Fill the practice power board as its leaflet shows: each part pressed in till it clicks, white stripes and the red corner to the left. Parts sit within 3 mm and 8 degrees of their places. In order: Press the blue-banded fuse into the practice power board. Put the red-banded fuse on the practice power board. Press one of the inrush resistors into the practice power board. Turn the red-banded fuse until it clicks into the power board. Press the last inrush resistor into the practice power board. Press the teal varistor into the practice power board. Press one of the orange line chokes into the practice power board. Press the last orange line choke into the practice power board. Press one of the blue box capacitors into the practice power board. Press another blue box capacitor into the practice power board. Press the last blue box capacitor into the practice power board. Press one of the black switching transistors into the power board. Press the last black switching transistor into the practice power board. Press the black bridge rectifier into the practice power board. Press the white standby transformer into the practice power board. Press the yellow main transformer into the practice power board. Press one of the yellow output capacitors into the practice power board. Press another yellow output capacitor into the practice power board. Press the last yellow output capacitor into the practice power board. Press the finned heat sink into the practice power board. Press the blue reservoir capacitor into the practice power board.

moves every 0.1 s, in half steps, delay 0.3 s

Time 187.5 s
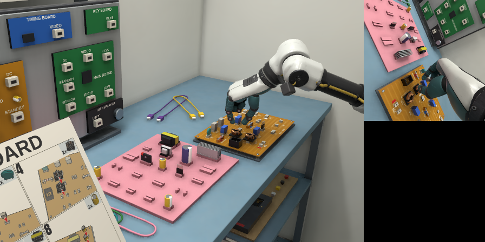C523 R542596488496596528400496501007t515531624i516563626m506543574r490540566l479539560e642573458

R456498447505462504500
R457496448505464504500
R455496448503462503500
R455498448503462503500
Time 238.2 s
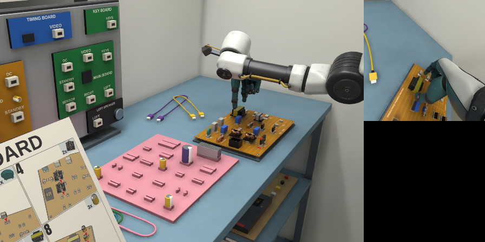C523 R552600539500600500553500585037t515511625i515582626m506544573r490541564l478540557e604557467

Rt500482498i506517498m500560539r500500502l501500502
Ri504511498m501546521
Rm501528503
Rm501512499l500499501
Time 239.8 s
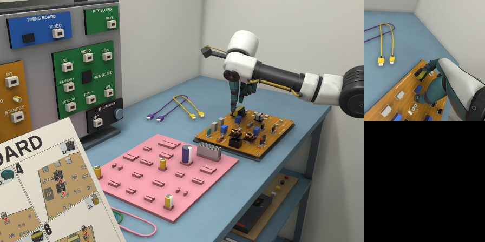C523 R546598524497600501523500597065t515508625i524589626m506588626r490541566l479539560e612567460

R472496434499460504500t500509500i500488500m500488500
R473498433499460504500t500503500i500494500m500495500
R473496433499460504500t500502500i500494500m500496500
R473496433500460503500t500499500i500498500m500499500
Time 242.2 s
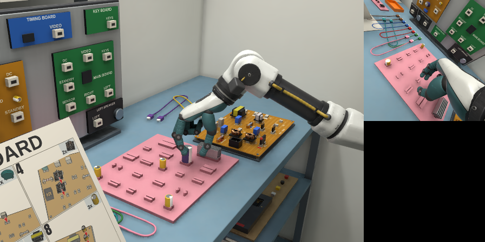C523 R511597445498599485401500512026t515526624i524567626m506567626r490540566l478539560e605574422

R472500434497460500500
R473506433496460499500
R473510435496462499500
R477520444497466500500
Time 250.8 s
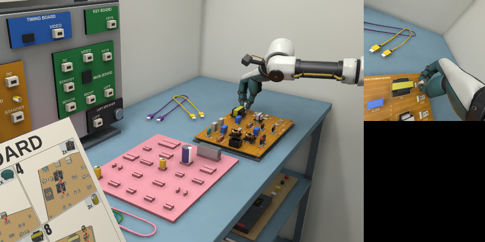C523 R560607550491600498463499593006t515535624i524555625m506558625r490542556l478541551e641555483

R501512496
R501514496
R500514497
R500514497
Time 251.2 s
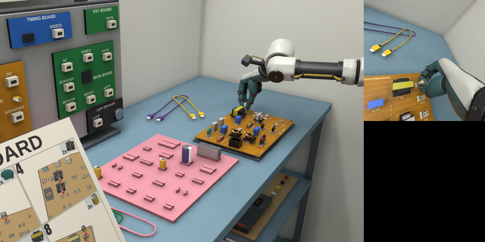C523 R560607550491600498463499593006t515535624i524555625m506558625r490542556l478541551e641555483

hold
hold
R501504496
R501498496
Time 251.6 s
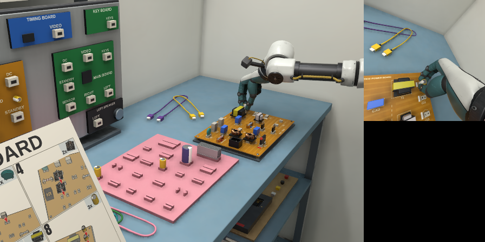C523 R560608550491600498463499593006t515535624i524555625m506558625r490542556l478541551e640556482

R500496497
R500496497
R501494496
hold
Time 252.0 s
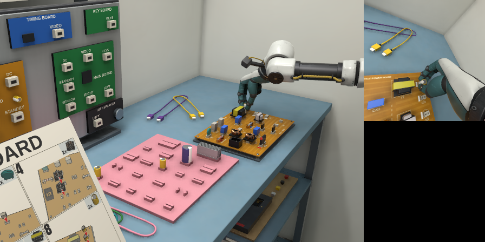C523 R560608550491600498463499593006t515535624i524555625m506558625r490542556l478541551e641555482

R500496497t502515495i497492497m500490495
hold
hold
Rt501507498i499496499m500495498
Rt500501500i501500500m499500500
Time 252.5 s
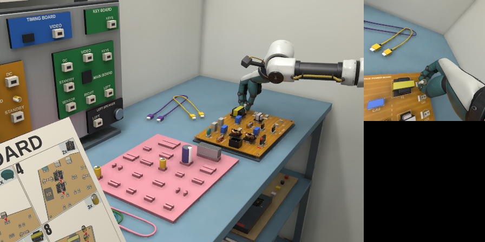C523 R560608550491600497463499593008t515534624i524556625m506558626r490542556l478541551e641555483

Rt500498500i501502500m500502500
Rt500496500i501504500m500504500
Rt500491500i501510500m500510500r500499502l500499501
Rt500491500i499512500m500510500r500497503l501497503
Rt500495500i499508500m500506500r500498506l500498505
R501496498r500499504l500499503
Rm500499500r500500503l500500502
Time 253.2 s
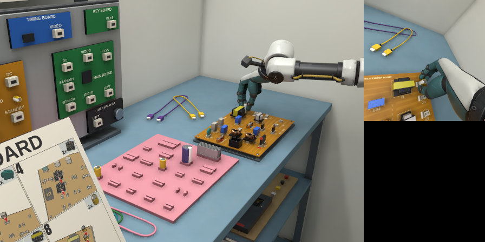C523 R560608550491600497463499593027t515526624i524567625m506569626r490540558l479539553e641555483

Rr500500502l501500502
R501494498r500500502
R500492497r500500502
R500480497r500500502l500500502
R500464497r500500502
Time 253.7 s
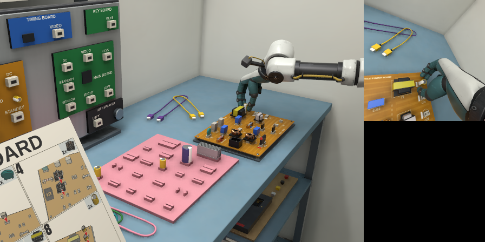C523 R560608550491600497463499593028t515526624i524568625m506568626r490540562l479539556e641555483

R490454487500498500500r500500502
R469458466500494500500l500500501
R449472443501490498500
R433482427501488498500
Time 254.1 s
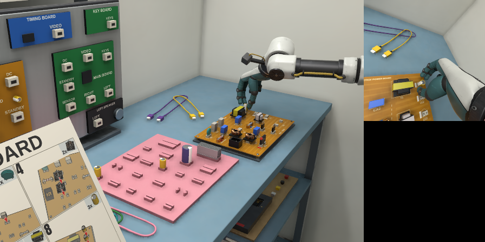C523 R560603550491600498463499593028t515526624i524568625m506568626r490540565l479539559e642553485

R428492424500488497500
R426496424500488497500
R430496428501488498500
R441496437501490498500
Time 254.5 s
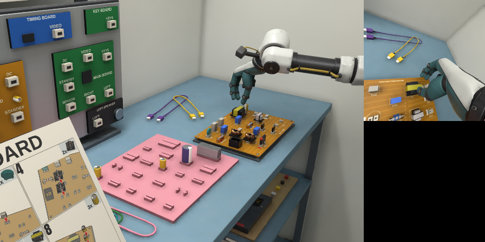C523 R549598539492600497457499590028t515526624i524568625m506568626r490540566l478539559e634559478

R459496452500492500500
R479496475500496500500
hold
R503498500
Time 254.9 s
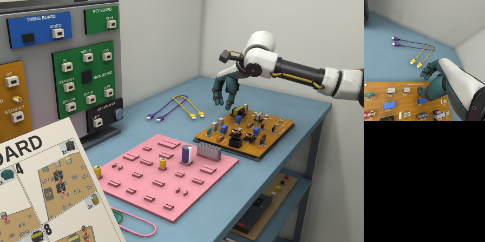C523 R535598525494600497450499587028t515526624i524568625m506568626r490540566l478539559e622565468

hold
hold
hold
R501494498
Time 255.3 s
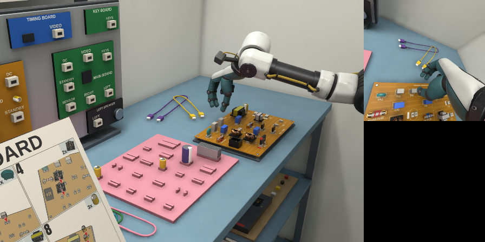C523 R534598524494600497449499586028t515526624i524568625m506568626r490540566l478539559e621565467

Re500504506
hold
Re502514510
Re501518514
R501496496e500526516
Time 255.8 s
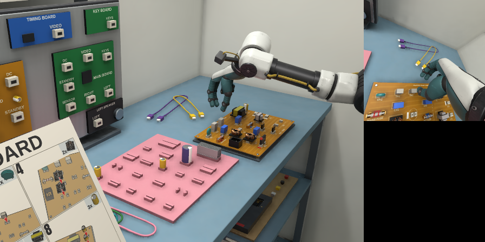C523 R534599524494600497449499586028t515526624i524568625m506568626r490540566l478539559e621566468

R500492497e499526517
Re499526520
Re499528520
Re497528521
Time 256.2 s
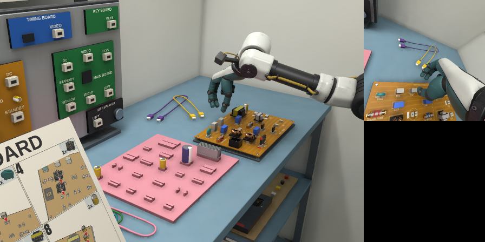C523 R534598524494600497449499586028t515526624i524568625m506568626r490540566l478539559e621571470

Re499528523
Re498528524
Re498528524
Re496528526
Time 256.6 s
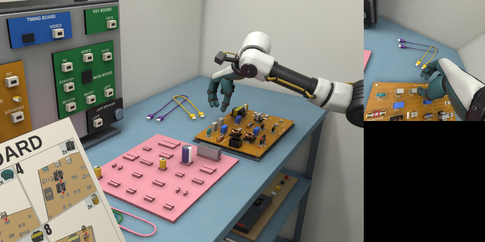C523 R534598524494600497449499586028t515526624i524568625m506568626r490540566l478539559e620577474

Re496528526
Re496526526
Re496524526
R501496498e498520524
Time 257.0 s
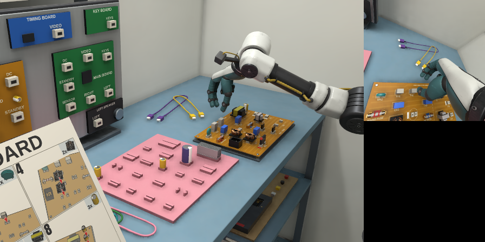C523 R534598524494600497449499586028t515526624i524568625m506568626r490540566l478539559e619583478

Re499516520
Re499512517
hold
R501498498e501506508
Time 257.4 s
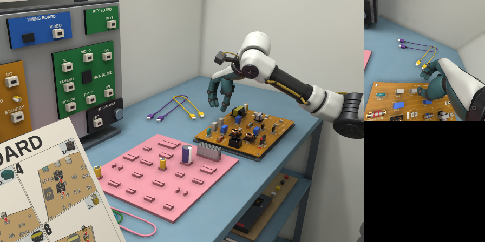C523 R534598524494600497449499586028t515526624i524568625m506568626r490540566l478539559e619588482

Re500502506
hold
hold
hold
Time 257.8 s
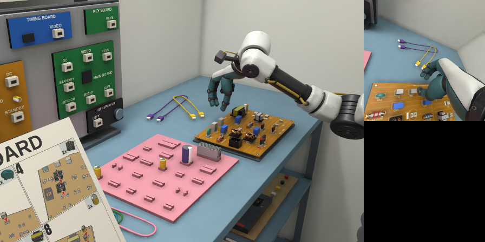C523 R534598524494600497449499586028t515526624i524568625m506568626r490540566l478539559e618589484

hold
R478502471500496500500
R453502444501492498500
R433500425501488498500
R427498419501486498500
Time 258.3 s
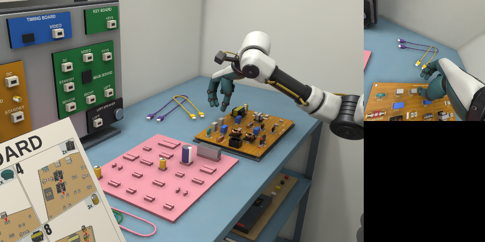C523 R533598522494600497448499586028t515526624i524568625m506568626r490540566l478539559e616591482

R424498417501486498500
R424498417503488497500
R422496418501486498500
R424496420501486498500
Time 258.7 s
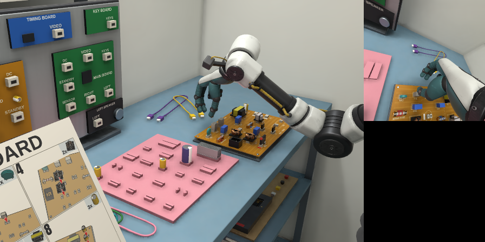C523 R518599507495600497441499581028t515526624i524568625m506568626r490540566l478539559e596597464

R425496418501486498500
R422498416501488498500
R424498417503488500500
R425498418503486500500
